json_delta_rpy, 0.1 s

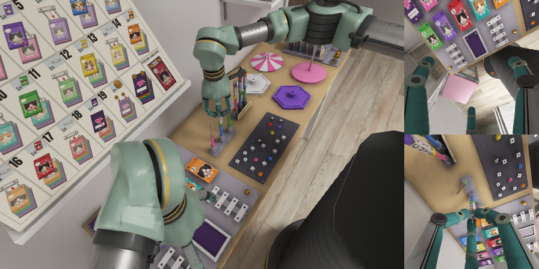R 599 -88 168, 0 -1 -100, -57 82 0, 11, tips 0 -13 146, 12 6 146, -11 6 146. L 421 270 257, 0 0 -100, 0 -100 0, 142, tips 0 82 147, 71 -41 147, -71 -41 147. Camera 282 303 699, 45 -42 -79, -79 -59 -14

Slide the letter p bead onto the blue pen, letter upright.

{"right": {"grip": 0.00}}
